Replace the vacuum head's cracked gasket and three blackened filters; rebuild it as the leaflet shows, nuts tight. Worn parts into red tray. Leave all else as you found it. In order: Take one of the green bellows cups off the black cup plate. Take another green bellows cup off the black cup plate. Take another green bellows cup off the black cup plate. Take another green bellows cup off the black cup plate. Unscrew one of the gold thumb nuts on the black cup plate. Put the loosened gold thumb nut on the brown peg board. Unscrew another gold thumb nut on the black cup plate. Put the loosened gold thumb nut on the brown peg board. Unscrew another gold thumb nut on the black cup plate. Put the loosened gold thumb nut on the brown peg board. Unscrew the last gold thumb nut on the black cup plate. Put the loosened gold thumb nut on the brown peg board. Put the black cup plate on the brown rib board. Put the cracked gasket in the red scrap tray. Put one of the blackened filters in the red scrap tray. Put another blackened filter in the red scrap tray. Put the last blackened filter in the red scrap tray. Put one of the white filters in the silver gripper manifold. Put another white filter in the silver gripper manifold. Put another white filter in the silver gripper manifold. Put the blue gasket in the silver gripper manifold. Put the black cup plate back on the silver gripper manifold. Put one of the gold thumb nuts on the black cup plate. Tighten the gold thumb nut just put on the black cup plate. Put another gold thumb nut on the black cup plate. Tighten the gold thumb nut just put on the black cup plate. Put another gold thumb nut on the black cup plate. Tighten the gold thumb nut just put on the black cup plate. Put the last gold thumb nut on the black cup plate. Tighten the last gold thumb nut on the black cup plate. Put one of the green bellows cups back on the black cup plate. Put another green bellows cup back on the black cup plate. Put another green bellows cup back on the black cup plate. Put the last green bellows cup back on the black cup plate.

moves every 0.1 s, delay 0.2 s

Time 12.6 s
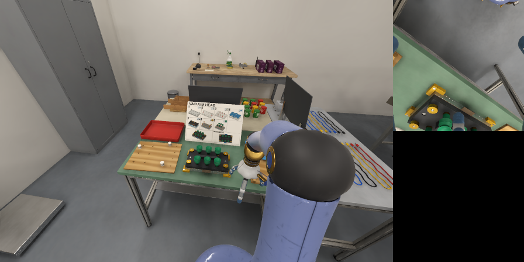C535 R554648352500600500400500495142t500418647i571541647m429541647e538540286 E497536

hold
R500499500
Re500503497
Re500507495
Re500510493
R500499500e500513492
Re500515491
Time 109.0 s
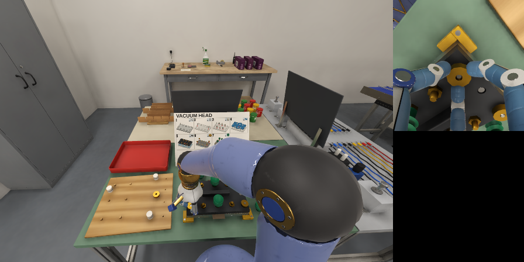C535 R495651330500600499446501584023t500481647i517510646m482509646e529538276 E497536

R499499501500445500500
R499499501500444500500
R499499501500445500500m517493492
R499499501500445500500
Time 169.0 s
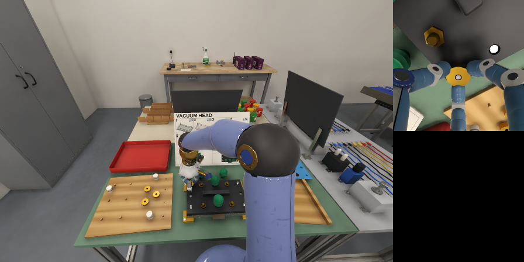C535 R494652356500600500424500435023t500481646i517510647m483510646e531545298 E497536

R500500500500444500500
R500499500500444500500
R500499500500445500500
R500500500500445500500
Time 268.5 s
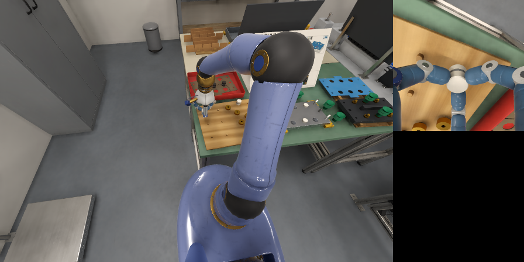C557 R510644373500600500494500600019t500481631i515508632m486508632e537539307 E491557

R500487500
R500496500t500504498i494496496m506496496
Rt500503499i495497497m505497497
hold
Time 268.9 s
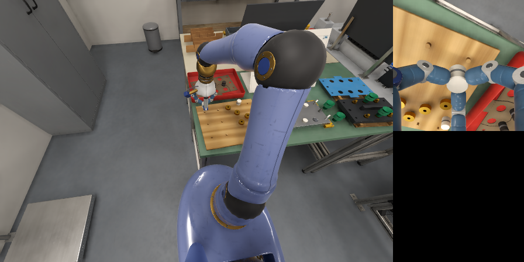C557 R510635373500600500494500600019t500481631i515508632m486508632e536537305 E491557

hold
B500497500
B500491500
B501484500
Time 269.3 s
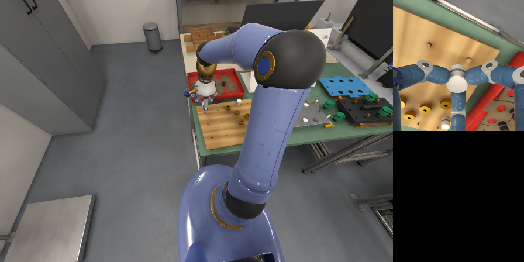C557 R510635373500600500494500600019t500481632i515508632m486508632e537537305 E491557

B501478500
B501471500
B501465500
B502460500
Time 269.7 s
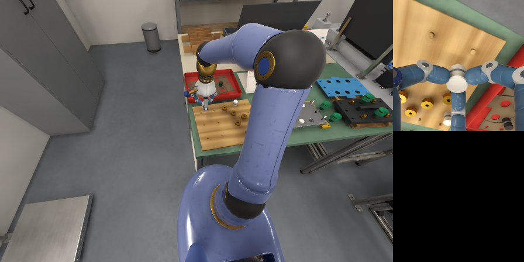C557 R510635373500600500494500600019t500481632i515508632m486508632e539537305 E491557

B502454500
B502450500
B502446500
B502443500
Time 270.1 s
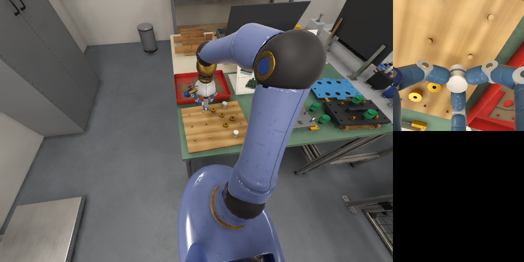C557 R510635373500600500494500600019t500481632i515508632m486508632e540537305 E491557

B502441500
B502439500
B502437500
B503436500
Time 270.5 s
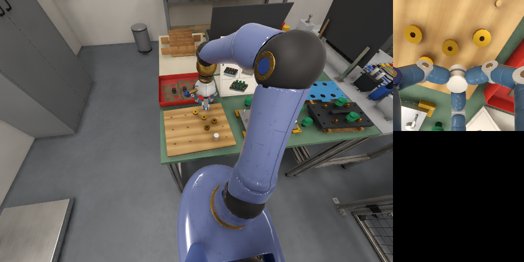C557 R510635373500600500494500600019t500481632i515508632m486508632e540537305 E491557

Rt500504498m504497498 B503438500
B502438500
B502439500
B502442500
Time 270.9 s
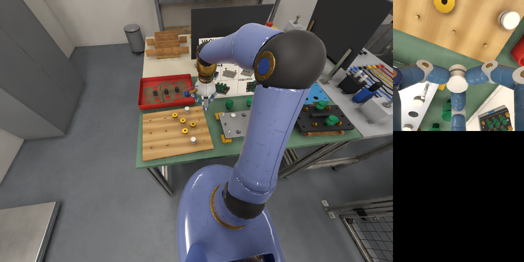C557 R510635373500600500494500600019t500481632i515508632m485508632e540537305 E491557

B502446500
B502449500
B502454499
B501459499
